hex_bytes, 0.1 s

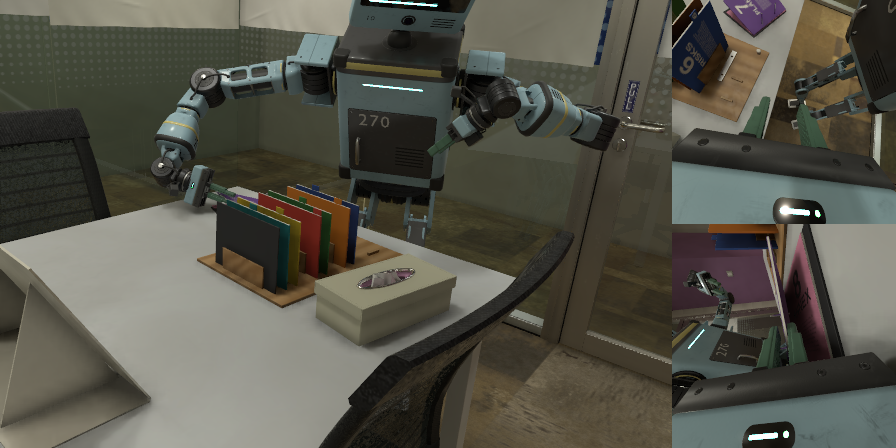R -266 524 1598, 94 23 -24, -26 96 -13, 12. L 281 314 1469, -59 71 38, 54 1 84, 39. Base. Camera 576, 2 34 94, 100 -7 0

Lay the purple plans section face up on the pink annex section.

7FD8027F7800800800B24800800800800800800A5A800800800
